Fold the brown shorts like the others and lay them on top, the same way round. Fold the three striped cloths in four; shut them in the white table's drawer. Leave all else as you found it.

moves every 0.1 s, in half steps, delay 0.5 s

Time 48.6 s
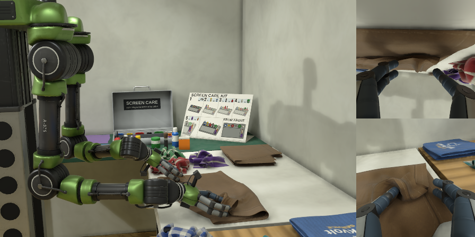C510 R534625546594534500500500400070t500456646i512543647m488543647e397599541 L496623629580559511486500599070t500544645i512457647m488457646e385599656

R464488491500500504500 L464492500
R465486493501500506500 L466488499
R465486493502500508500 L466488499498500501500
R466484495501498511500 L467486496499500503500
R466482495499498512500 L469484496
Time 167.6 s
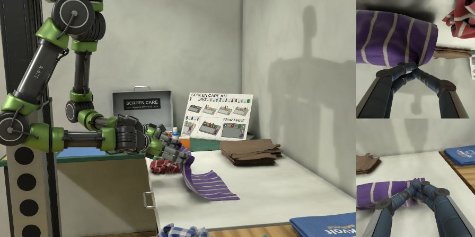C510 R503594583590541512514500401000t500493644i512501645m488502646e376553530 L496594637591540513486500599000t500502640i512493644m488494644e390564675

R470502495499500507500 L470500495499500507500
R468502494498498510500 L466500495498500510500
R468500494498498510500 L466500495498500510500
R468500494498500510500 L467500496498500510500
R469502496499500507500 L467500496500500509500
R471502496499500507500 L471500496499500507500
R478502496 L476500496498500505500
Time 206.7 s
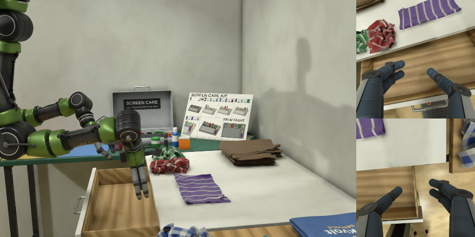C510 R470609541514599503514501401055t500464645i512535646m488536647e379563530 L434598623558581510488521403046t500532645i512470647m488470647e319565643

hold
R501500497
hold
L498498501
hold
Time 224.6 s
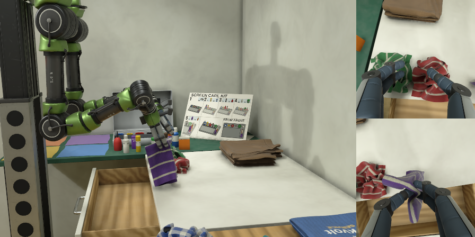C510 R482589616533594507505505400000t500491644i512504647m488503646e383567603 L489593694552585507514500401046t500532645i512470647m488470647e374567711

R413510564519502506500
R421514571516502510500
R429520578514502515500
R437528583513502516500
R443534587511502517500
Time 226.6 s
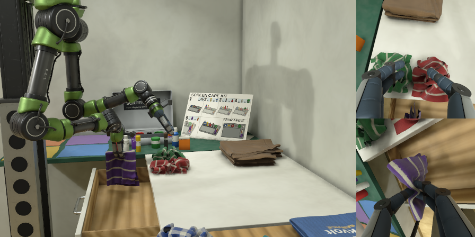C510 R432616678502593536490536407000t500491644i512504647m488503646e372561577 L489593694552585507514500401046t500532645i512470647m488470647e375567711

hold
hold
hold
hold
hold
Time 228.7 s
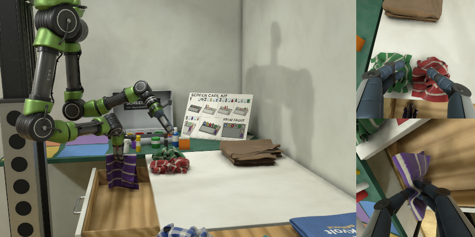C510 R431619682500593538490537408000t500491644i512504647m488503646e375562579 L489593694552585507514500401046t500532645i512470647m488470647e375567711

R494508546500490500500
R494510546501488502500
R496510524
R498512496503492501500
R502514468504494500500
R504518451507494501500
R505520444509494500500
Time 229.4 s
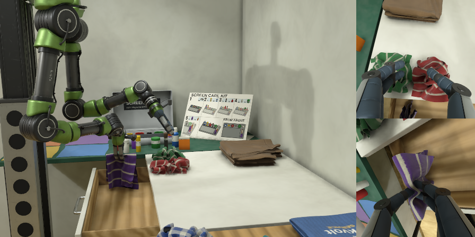C510 R431620686499593537493537407000t500491644i512504647m488503646e378564581 L489593694552585507514500401046t500532645i512470647m488470647e375567711

R507520443509496500500
R506520441509496500500
R507520443509498500500
R507522443511498499500
R505526444511498499500
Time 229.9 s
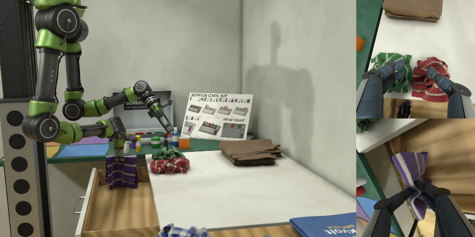C510 R431623686496592539498539408000t500491644i512504647m488503646e378564583 L489593694552585507514500401046t500532645i512470647m488470647e375567711

R506528445513498498500
R504532446513498500500
R505536448513498500500
R504538451513498500500
R505540453513500500500
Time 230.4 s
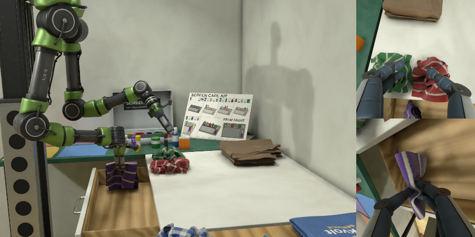C510 R432627675494589545500545411000t500491644i512504647m488503646e369562584 L489593694552585507514500401046t500532645i512470647m488470647e375567711

R504540455514500502500
R504542455514500502500
R505542457514500502500
R505544457514500502500
R505546457514500502500
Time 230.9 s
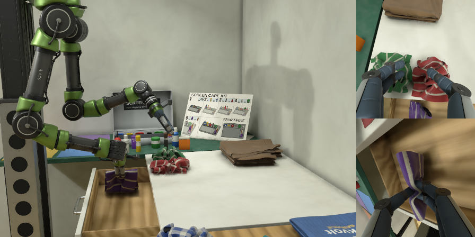C510 R434634663494584554502554416000t500491644i512504647m488503646e364562591 L489593694552585507514500401046t500532645i512470647m488470647e375567711

R504546458513500500500
R504546460512500501500
R501540466510500502500
R503532474507500501500
R501520484
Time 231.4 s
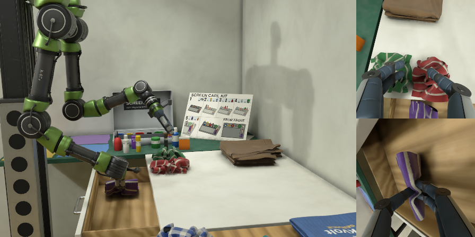C510 R435643654493577563501563422000t500491644i512504647m488503646e368563600 L489593694552585507514500401046t500532645i512470647m488470647e375567711

hold
hold
hold
hold
Rt500525485i500478487m500481489
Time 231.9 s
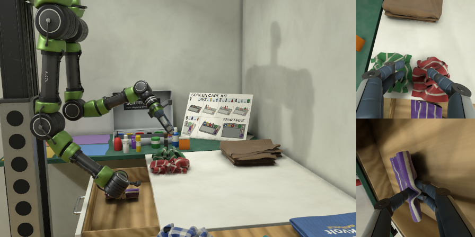C510 R436652646493571570500570429000t500491644i512504647m488503646e378566604 L490593694552585507514500401046t500532645i512470647m488470647e375567711

Rt500509494i500495495m500497496
Rt500490500i500514499m500515500
Rt500482502i500521500m500521501
Rt500479503i500522501m500522502
Rt500488502i500513501m500513501
Rt500496500i500504500m500504500
Rt500501500
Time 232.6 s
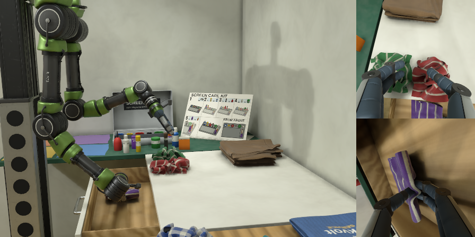C510 R437653645493571570500570429000t500491644i512504647m488504646e380566604 L489593694552585507514500401046t500532645i512470647m488470647e375567711

R499498498t500501500
R498494496i500501500
R498490492
R500488491
R500488491
R500488491
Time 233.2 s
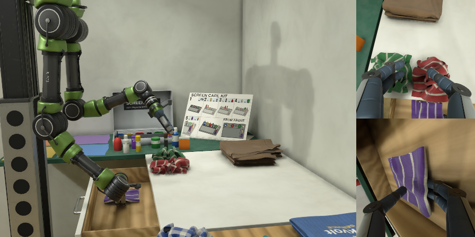C510 R437653645493571570500570429035t500473645i512525646m488525646e380566604 L489593694552585507514500401046t500532645i512470647m488470647e375567711

R500490491
R500492491
R500494491
R499494489
R503494483497500499500
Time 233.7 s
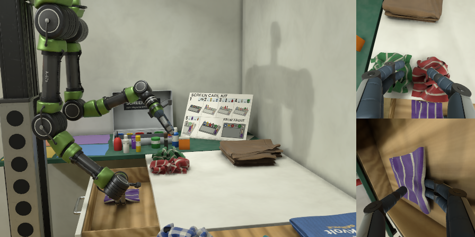C510 R437651644493571570500570429035t500474645i512525646m488525646e379566605 L489593694552585507514500401046t500532645i512470647m488470647e375567711

R506492472491498500500
R512488461481496498500
R514482453472494498500
R518470455464494496500
R519458466461496493500
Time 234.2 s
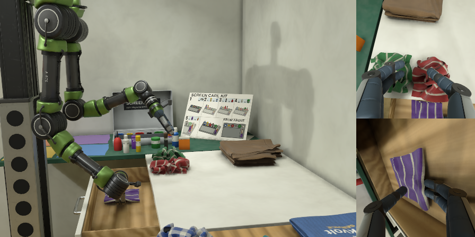C510 R437650642493571570500570429035t500474645i512525646m488525646e378566605 L490593694552585507514500401046t500532645i512470647m488470647e375567711

R518444478462498490500
R520434486462498490500
R524426490462498487500
R531420491465498484500
R541418493466498481500
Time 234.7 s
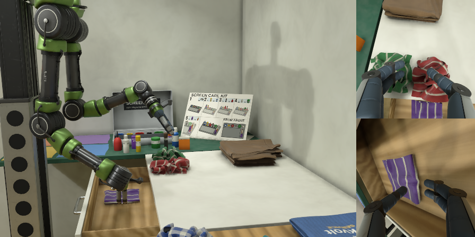C510 R440647633492582557503557418035t500474645i512525646m488525646e376565607 L490593694552585507514500401046t500532645i512470647m488470647e375567711

R557418494470498479500
R570422501472498480500
R583430505475498481500
R591440513479498486500
R597448516483498493500
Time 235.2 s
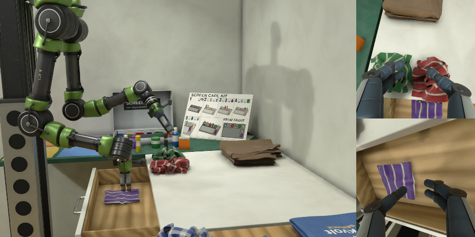C510 R446633630499595532509532406035t500474645i512525646m488525646e366563606 L489593694552585507514500401046t500532645i512470647m488470647e375567711

R601458519487498496500
R604466520487498497500
R606474521490498498500
R607480522
R608486529496500502500
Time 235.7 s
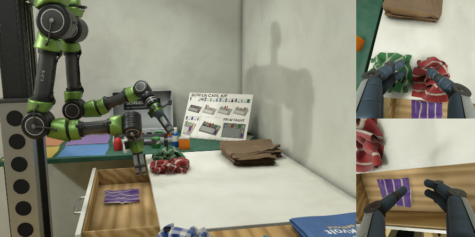C510 R462618630511598514513512402035t500474645i512525646m488525646e370564601 L489593694552585507514500401046t500532645i512470647m488470647e375567711

R605492535499500503500
R604494542500500504500
R600496548
R591496548502500504500
R575496543
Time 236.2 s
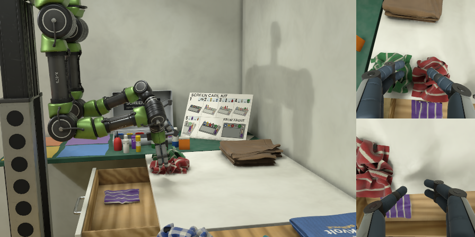C510 R484612634512599507515505401035t500474645i512525646m488525646e393567602 L490593694552585507514500401046t500532645i512470647m488470647e375567711

R551496530501500502500
R529496517
hold
hold
hold
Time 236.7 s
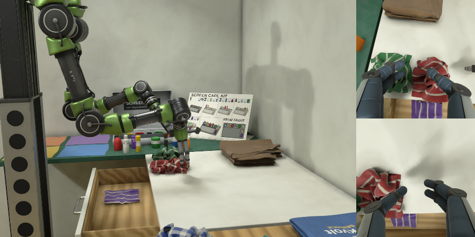C510 R504612642509599506514505401035t500474645i512525646m488525646e416564606 L490593694552585507514500401046t500532645i512470647m488470647e374567711

hold
R494500505503502501500t500504500i500496500m500496500
R489500510505504502500t500512500i500488500m500488500
R484502517511506504500
R480502523513506504500t500503499i500498499m500498499
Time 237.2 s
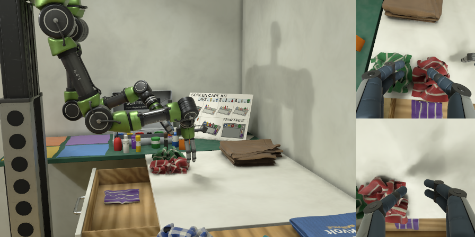C510 R510611646508599507514505401035t500474645i512525646m488525646e424562608 L489593694552585507514500401046t500532645i512470647m488470647e374567711

R479506526515508504500t500513495i500490497m500490497
R478508527516508505500t500502500i500499500m500499500
R480510523516510505500t500513495i500489497m500489497
R482512522516510505500t500519490i500484493m500484493
R483514520516510505500t500499501i500500501m500500501
R485516519516510505500t500503500i500497500m500497500
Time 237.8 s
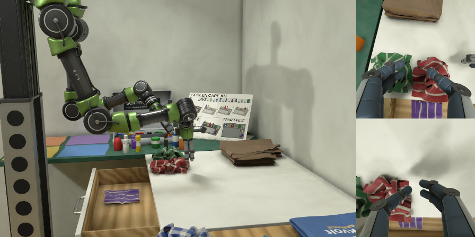C510 R509612649506599511511510401015t500484645i512516646m488516646e423562608 L490593694552585507514500401046t500532645i512470647m488470647e374567711

R487518515516508505500t500489506i500507504m500507504
R489518514516508505500i500505502
R491520513515508504500i500505502m500505502
R493522513513508504500
R494528510
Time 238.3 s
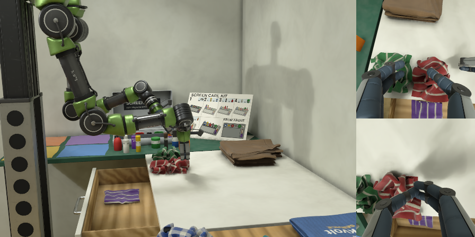C510 R505614654504598522504522402000t500498640i512506643m488505643e419564607 L489593694552585507514500401046t500532645i512470647m488470647e374567711

R496532509
R497534508
R499534507
R498530505
R496524502
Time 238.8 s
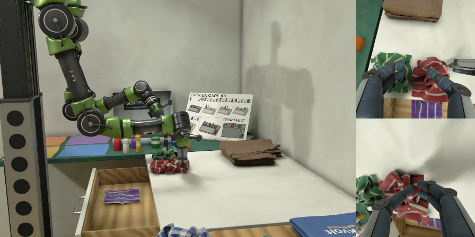C510 R503618657502595532497532405007t500487645i512512646m488512647e417564606 L490593694552585507514500401046t500532645i512470647m488470647e374567711

R498514501
hold
hold
hold
hold
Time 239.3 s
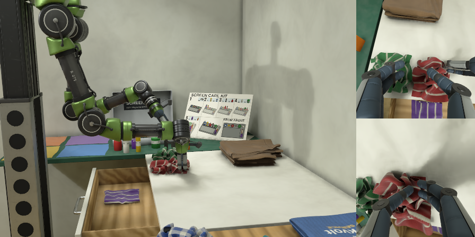C510 R503625659501594534496534406008t500487645i512512646m488512647e418564607 L490593694552585507514500401046t500532645i512470647m488470647e374567711

R497500499
hold
R498502501
R498502501
R498502501
R498502501
R498504501
hold
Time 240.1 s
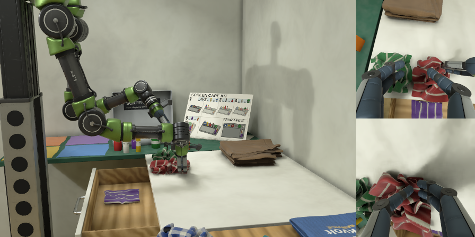C510 R503627659501594534496534406008t500487645i512512646m488512647e418564607 L489593694552585507514500401046t500532645i512470647m488470647e374567711

R498502501
hold
Rm500502501
hold
hold
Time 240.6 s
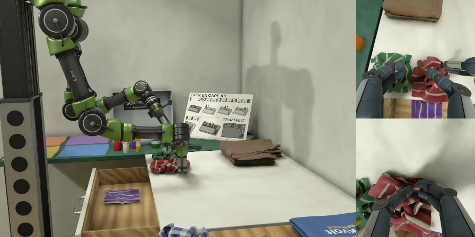C510 R503628659501594534496534406008t500487645i512512646m488511646e418564607 L489593694552585507514500401046t500532645i512470647m488470647e374567711

R498500501499500503500t500495500i500506500m500508501
R501500497494500510500t500486500i500517500m500519501
R503500496487500520500t500479500i500528500m500531500
R504500494484500526500t500476500i500537499m500540499
R503504492485500528500t500482500i500536498m500534498
R500508491487498522500t500490500i500532498m500527498
R497510490489498514500i500526498m500517498
R495508489492498506500i500521500m500509499
R494506487493500504500t500504500i500499504m500494502
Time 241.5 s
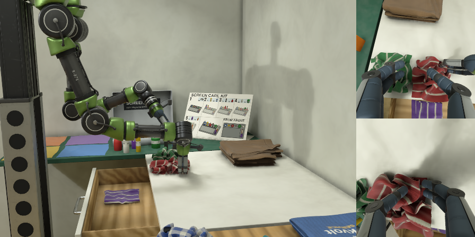C510 R503628659495595530494530405037t500471646i512524645m488527646e421563608 L489593694552585507514500401046t500532645i512470647m488470647e374567711

R494504487494500501500t500512498i500486503m500483502
R495504489496500502500t500521495i500477501m500475501
R496504491496498502500t500524493i500475498m500474499
R496502493t500489502i500503502m500498501
R496500493497498499500t500481504i500512502
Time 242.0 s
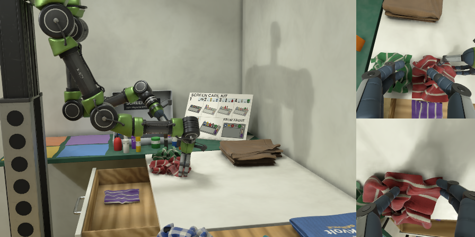C510 R504627658485597521492520402078t500458646i512550643m488557644e429560610 L489593694552585507514500401046t500532645i512470647m488470647e374567711

R496500493497500499500i500514502
R496502491496500500500i500511501
R496504491i500509501
R497504490i500509501
R496504488498500501500i500509501
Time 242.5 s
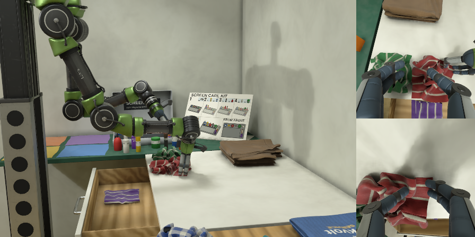C510 R503628656484597517493516402043t500472644i512530645m488534646e428560610 L490593694552585507514500401046t500532645i512470647m488470647e374567711

R496504488498500501500i500510501
R495502489498500501500i500510501
R496502493498500501500i500510501
Ri500509501
hold
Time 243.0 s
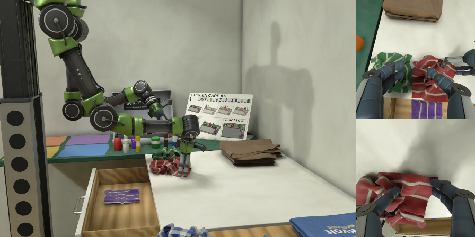C510 R503627654484598515493514401063t500458646i512537646m488540647e428560610 L489593694552585507514500401046t500532645i512470647m488470647e374567711

R496504497
hold
hold
R499498494511508495500t500505500i500499500m500495500
R498496487519516488500t500512500i500489500m500488500
R498496483527522482500t500512500i500488500m500488500
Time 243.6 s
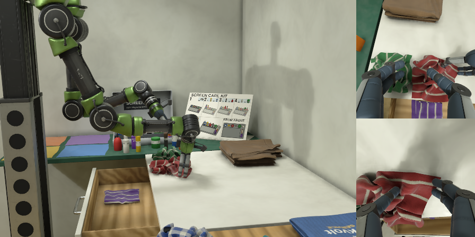C510 R503627653484598513493512401066t500458646i512542647m488540647e428560609 L489593694552585507514500401046t500532645i512470647m488470647e374567711

R498494483532526479500t500511500i500488500m500489500
R497494486528526479500t500506500i500495500m500495500
R498496487522526482500i500495500m500496500
R500500491513524485500t500506498i500495499m500495499
R501502493504520489500t500517495i500487497m500487497
R500504496493516495500t500499500i500498500m500501500
R498506496484510499500m500503501
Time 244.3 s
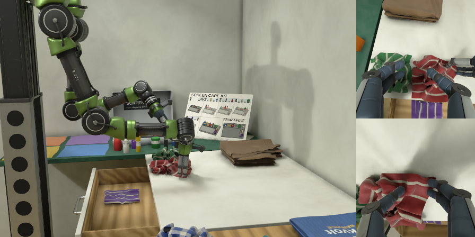C510 R504627651494596526485525404043t500470646i512532647m488529647e420563606 L490593694552585507514500401046t500532645i512470647m488470647e374567711

R497506499473506504500
R498506501466502508500
R499506503462500510500m500502500
R500508504465500511500
R500508504467500510500m500503500
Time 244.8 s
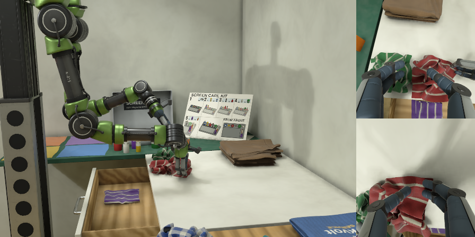C510 R504626650507593535474536410022t500482643i512522645m488520645e410566604 L489593694552585507514500401046t500532645i512470647m488470647e374567711

R500506504470500508500i500502501
R499504503478500504500i500503501m500503501
Rm500503501
hold
hold
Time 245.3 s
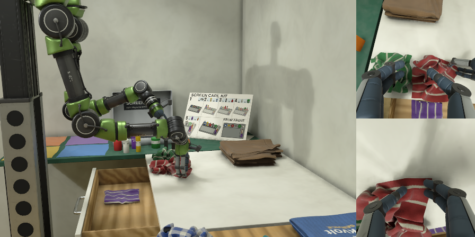C510 R504628649504599512469513406033t500473645i512524646m488524646e413565606 L489593694552585507514500401046t500532645i512470647m488470647e374567711

hold
R497502499
hold
R497504499
Rm500500501
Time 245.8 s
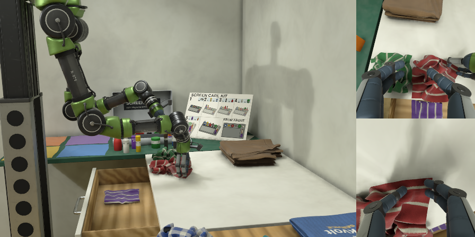C510 R504629650500600498469498405036t500473645i512526647m488526647e417564609 L489593694552585507514500401046t500532645i512470647m488470647e374567711

hold
hold
R497506499
hold
Ri500501500
R497504499i500500499
Ri500499500
Rm500499500
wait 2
Rt500505500i500495500m500494500
R499504503
R498504505i500495500
R498504505t500505500i500495500m500495500
R498504505t500505500i500495500m500495500
R498504505i500495500m500495500
R500504504t500505500i500495500m500495500
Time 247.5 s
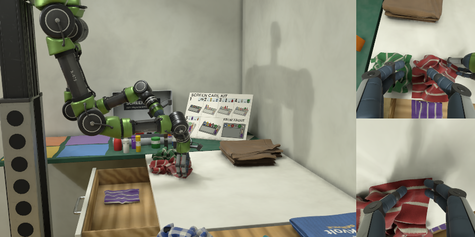C510 R504629650500600498469498405034t500474645i512525647m488525647e417564609 L489593694552585507514500401046t500532645i512470647m488470647e374567711

R500504504t500504500i500495500m500496500
R500504504t500504500i500495500m500496500
R500504504t500504500i500495500m500496500
R500504504t500504500i500495500m500496500
R500504504t500504500i500496500m500496500
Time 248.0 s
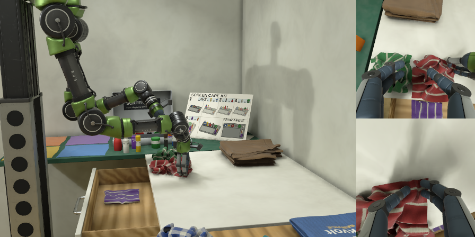C510 R505629651500600498469498405019t500481645i512517647m488517646e417564609 L489593694552585507514500401046t500532645i512470647m488470647e374567711

R498504505t500504500i500496500m500496500
R499504507t500504500i500496500
Rt500504500i500496500m500496500
Rt500505500i500495500m500496500
Rt500501500i500495500m500495500
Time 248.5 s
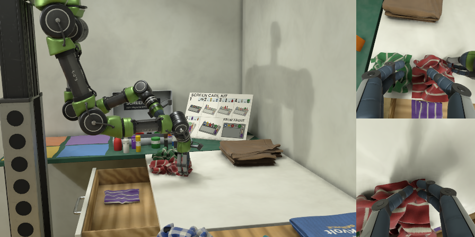C510 R505629652500600498469498405006t500487645i512510646m488511646e418564610 L489593694552585507514500401046t500532645i512470647m488470647e374567711

Rt500502499i500498499m500498499
Rt500515493i500488495m500489495
R498504501t500526485i500480489m500480490
Rt500533478i500473484m500474485
Ri500474485
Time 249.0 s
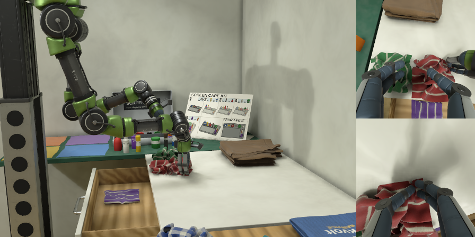C510 R505629653500600498469498405000t500490646i512507647m488508647e418563610 L489593694552585507514500401046t500532645i512470647m488470647e374567711

Rt500531479m500475486
hold
hold
R499490498502498499500
R502480495505496497500
R505464488509494496500
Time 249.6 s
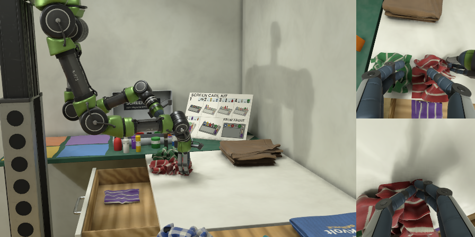C510 R505629653500600498469498405000t500492645i512506647m488506646e418563610 L490593694552585507514500401046t500532645i512470647m488470647e374567711

R510450484511492495500
R514442479510490493500
R516442479507488492500
R520444477506488490500
R523446475506490490500
R525448474506490490500
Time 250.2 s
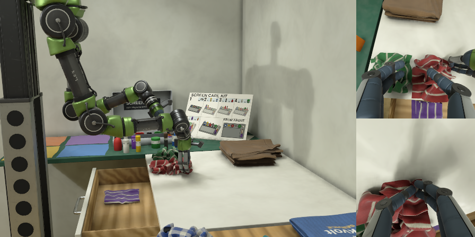C510 R506625652502600501471501404000t500492645i512506647m488506646e418564609 L490593694552585507514500401046t500532645i512470647m488470647e374567711

R528450470504490491500
R530452470504490491500
R530454467504490491500
R532460466504490491500
R536462464504490491500
